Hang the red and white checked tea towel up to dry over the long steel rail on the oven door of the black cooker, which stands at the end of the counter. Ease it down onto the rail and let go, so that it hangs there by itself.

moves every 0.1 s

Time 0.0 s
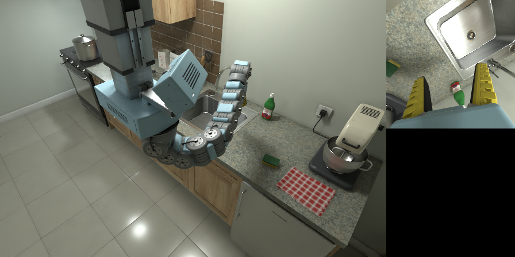C540 R568693542505598521449485584092e547644476

R500500500500500500468
R504501496500503501500
R510503490501507502500
R517506483502511502500
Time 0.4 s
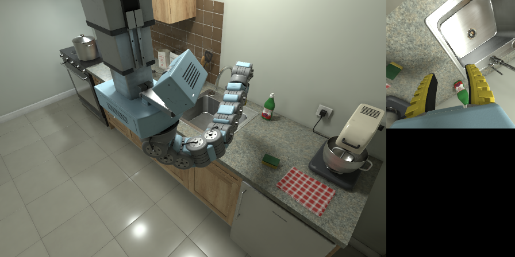C540 R571693539505598521455483588061e548645475

R522509478503515503500
R525510475504517505500
R527510473504518505500
R527511473504518505500
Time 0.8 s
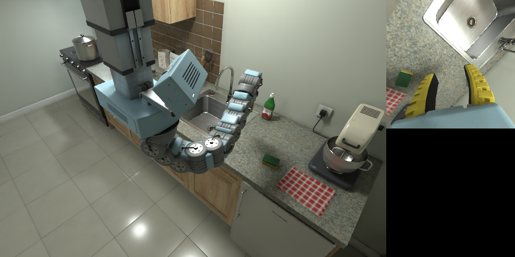C540 R582698527505597525481476595061e553651464

R526511474503518504500e506529487
R526511474503518504500e505530489
R527512474504519505500e508523484
R528511472503518505500
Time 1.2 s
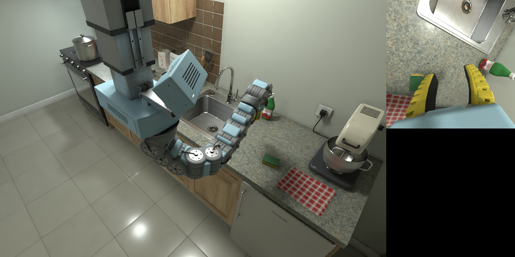C540 R594702516506595529509470595061e557661457

R526510474503518504500e509510480
R525510474504518504500e509510479
R526509473504518504500
R525509474504518504500
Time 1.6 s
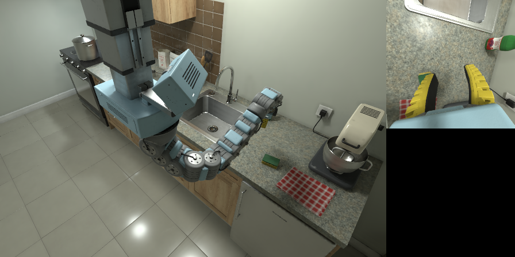C540 R605707504508594532537467587061e561666448

R524510475503518504500
R523510474503518504500
R522509475504518504500
R522510474504518504500
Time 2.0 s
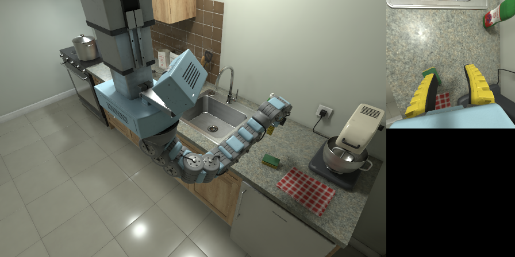C540 R615711493511593535561466571061e564672441

R522510474503518505500
R520510474503518505500
R520509475503518504500e505506481
R519509475503518504500e505503479
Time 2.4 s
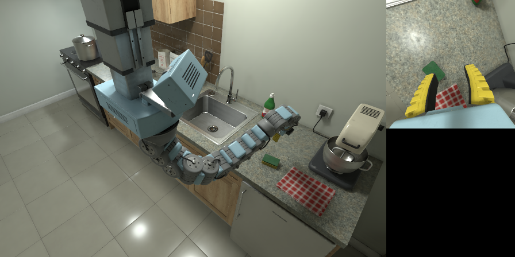C540 R624715481514592536581468549061e568676434

R519508474503518504500e505502479
R517510475504518504500e505503478
R517509474504518504500
R517508475504518504500e504505482
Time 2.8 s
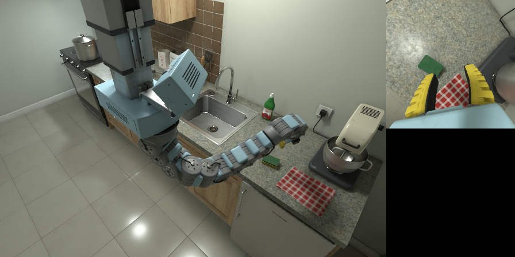C540 R632720470518591537593472524061e570678425

R517509475503518504500e505500480
R516509473503518504500e503503482
R515509475504518504500e503506484
R515510475504518504500e503502481
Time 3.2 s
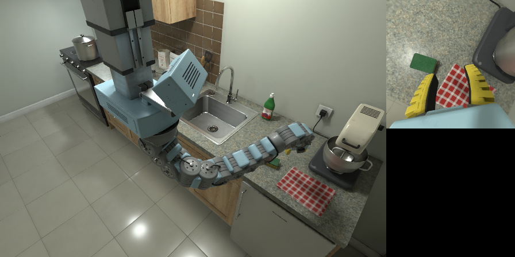C540 R639724459522591536597478495061e572679417

R515509474503518504500e503500482
R514508474503519504500
R515508475504519504500
R515509475504518504500
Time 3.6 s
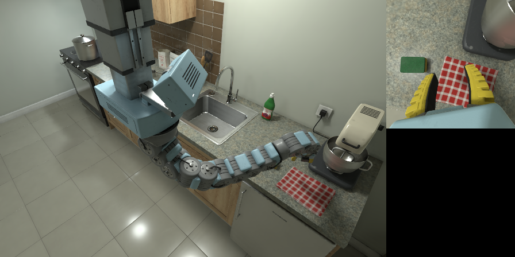C540 R645728447526590535593486467061e574680410

R515509475503518504500
R514509475503518504500
R514509476503518504500
R513509476503517504500
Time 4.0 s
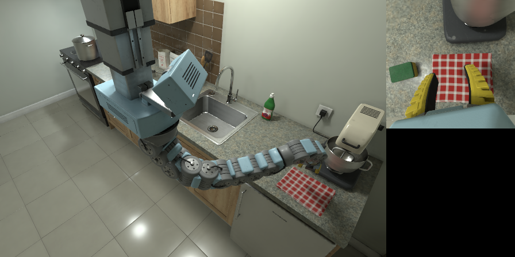C540 R652732436529590532581495442061e577682405

R513508476503517504500
R511506480502514503500
R509503486501510501500
R505501493501506500500
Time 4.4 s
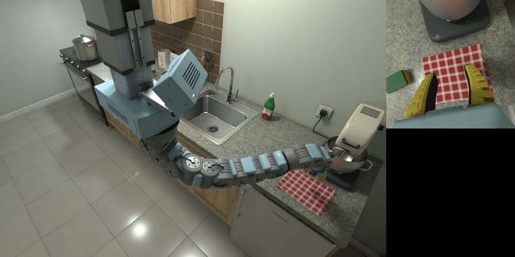C540 R656734429531591529569500428061e580682401

hold
R500500499500500500500
hold
hold
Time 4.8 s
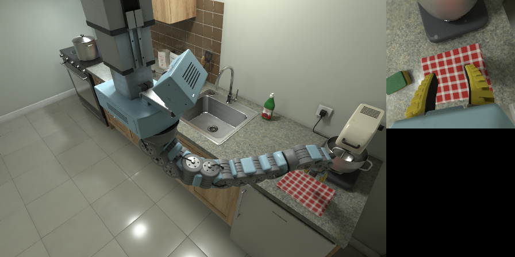C540 R656734428531590529569500428061e580682401

R498507502
R495518504
R492529505
R490535506
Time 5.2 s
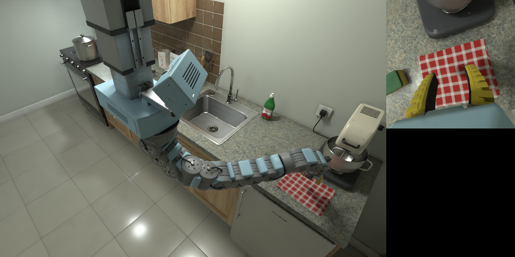C540 R654743430531591529569500428061e578688402

R491537507500500500500
R494533505
R497527501
R498521500
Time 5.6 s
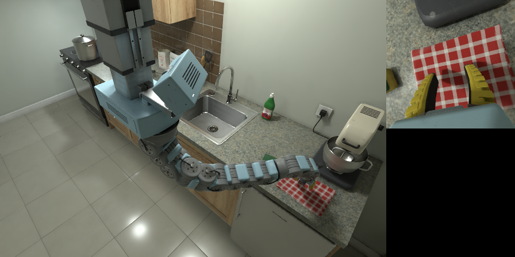C540 R651757432530591529569500428061e575698405

R500512500
hold
R501500500
hold
hold
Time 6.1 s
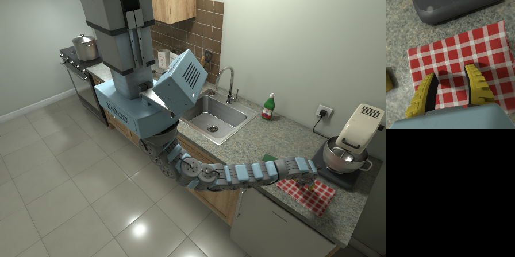C540 R651759432531591529569500428061e575700405

R500501500
R500503499
R500505499
R500505500
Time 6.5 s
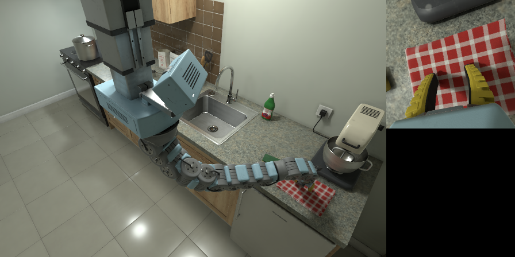C540 R651761431531591529569500428061e575701405

R500506501
R500506500
R500506500
R499506500
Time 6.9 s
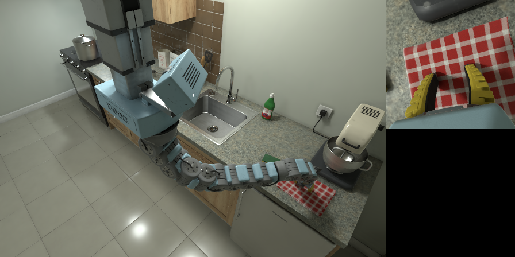C540 R652762432531590529569500428061e575701405

R499500500
hold
hold
hold
hold
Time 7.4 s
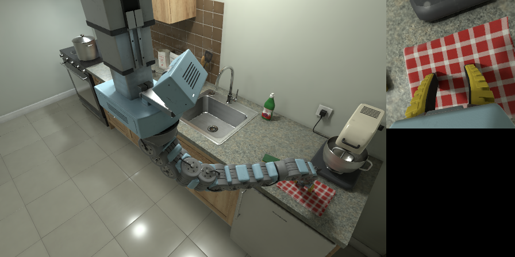C540 R651762432531591529569500428061e575701405

hold
R499501500500500500490
R499502500500500500490
R499503500500500500490
R500503500500500500490
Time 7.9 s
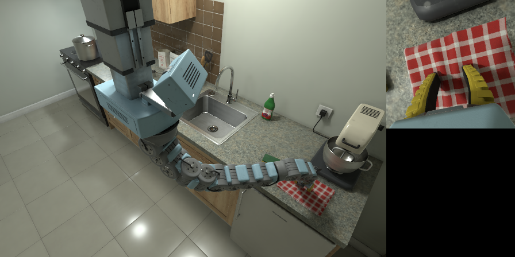C540 R651762432531591529569500428052e574702405

R499503500500500500490
R499504500499500501490
R499504500499500501490
R499503500500500500490
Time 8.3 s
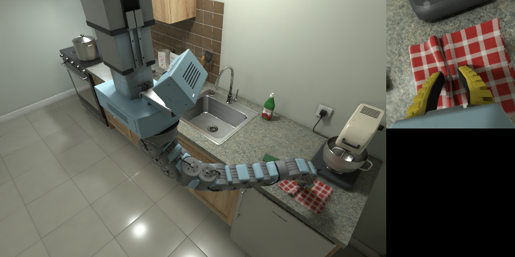C540 R652762431530591529569500428034e575701405

R498503500500500500490
R499504500500500500490
R499504500500500500490
R499503500500500500490
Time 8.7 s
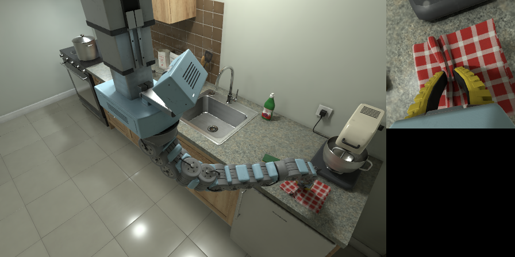C540 R651763431531591529569500428018e575701405

R499504500500500500491
R499503500500500500495
R499503500500500501495
R499504500
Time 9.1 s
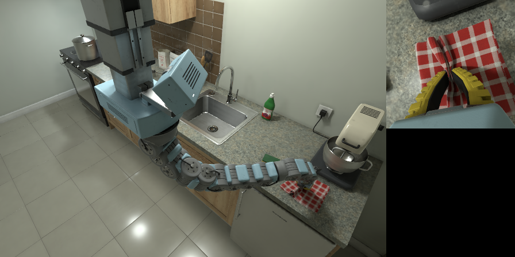C540 R652763431531591529569500428007e575701405

hold
hold
hold
R498504501500500500490
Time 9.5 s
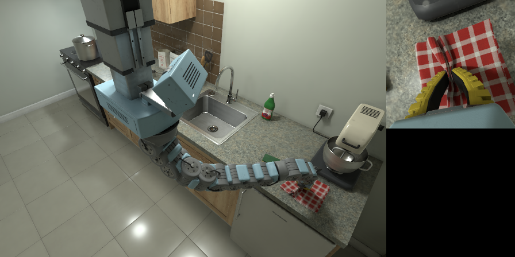C540 R652763431531591529569500428007e575701405

hold
hold
hold
hold
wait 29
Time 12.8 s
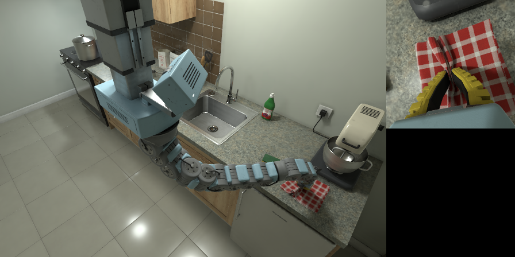C540 R651763431531591529569499427004e575701405

R499493501
R499481501
R501471500
R501465499
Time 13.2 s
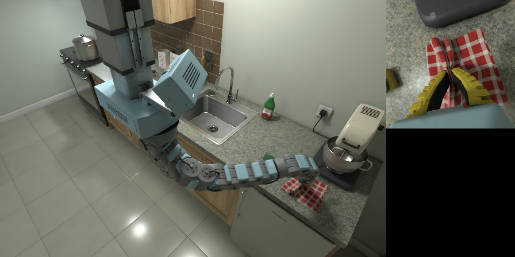C540 R651753432531591529569500427004e574698405

R498462498
R497461498
R494459497
R492457495e498476494
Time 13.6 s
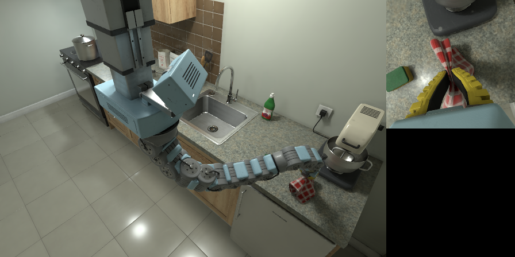C540 R648736430531591529569499427004e573692405

R490457494e496465484
R491459494e495463482
R491468495e496475489
R493478498e497486495
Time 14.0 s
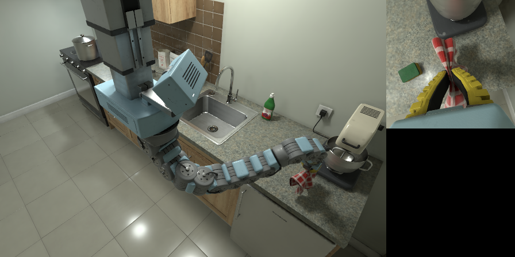C540 R645720428531591528569499427004e571679400

R497490499e499493497
Re501498499
R500500500
hold
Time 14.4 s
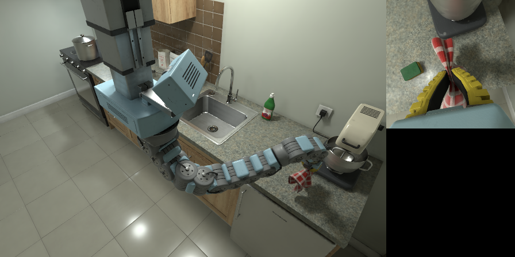C540 R644719428530591529569500427004e571677400

hold
hold
hold
hold
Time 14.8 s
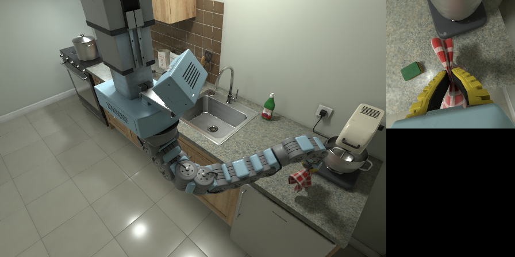C540 R644719428530591529569500427004e571677400

hold
hold
hold
hold
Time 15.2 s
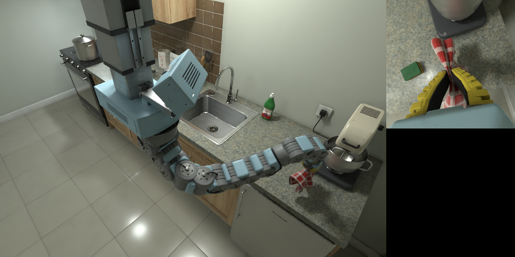C540 R644719428531591529569500427004e571677400

hold
hold
hold
hold
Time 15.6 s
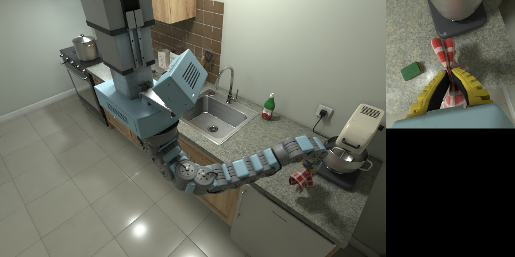C540 R644719428531591529569500427004e571677400

hold
hold
hold
hold
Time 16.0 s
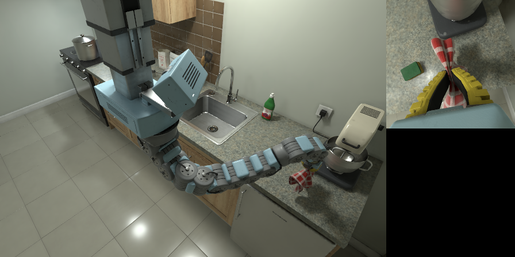C540 R644719428531591529569500427004e571677400

hold
hold
hold
hold
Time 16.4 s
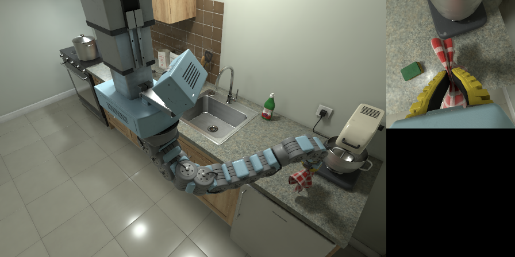C540 R644719428531591529569500427004e571677400

hold
hold
hold
hold
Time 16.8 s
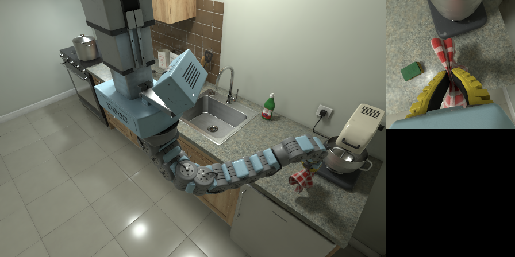C540 R644719428531591529569500427004e571677400

hold
hold
hold
hold
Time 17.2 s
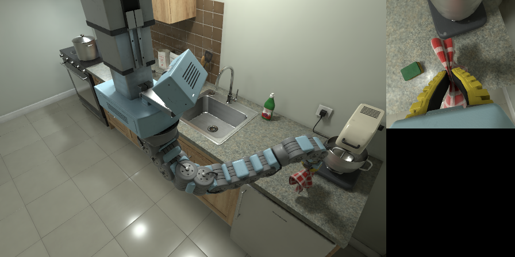C540 R644719428531591529569500427004e571677400

hold
hold
hold
hold
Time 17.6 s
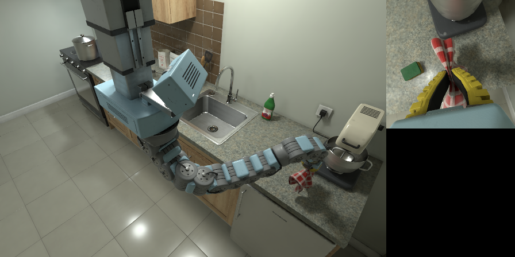C540 R644719428531591529569500427004e571677400

hold
hold
hold
hold
hold
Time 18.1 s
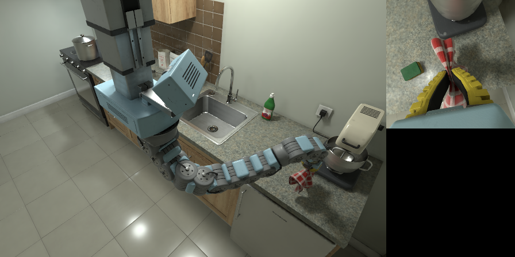C540 R644719428531591529569500427004e571677400

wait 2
B499500499
B493500494
B482500484
B469500472
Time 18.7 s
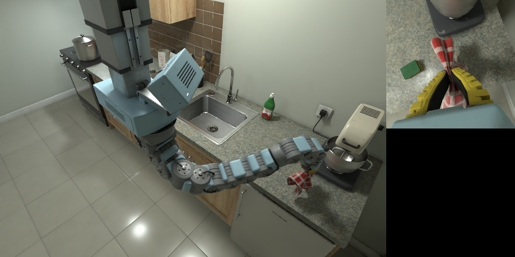C540 R640719425531591528566500425004e568677399

B457499461
B448497453
B442495448
B439492446
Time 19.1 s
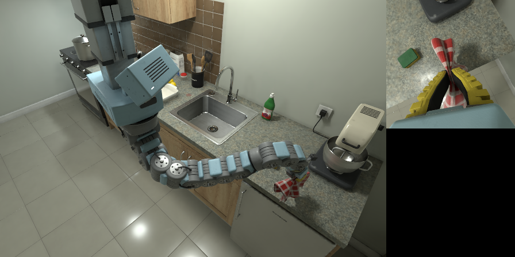C540 R619719412535591523555500416004e546677397

B439489445
B443488447
B449488453
B458488461
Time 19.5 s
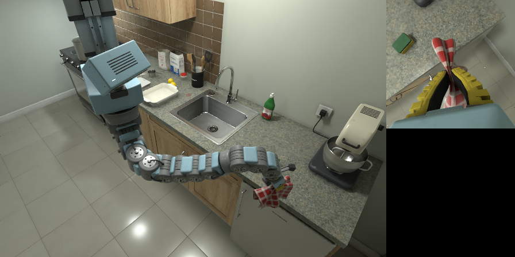C540 R593719400538591517541500409004e517677397

B469489470
R501499499 B481492481
B493497492
B498499499
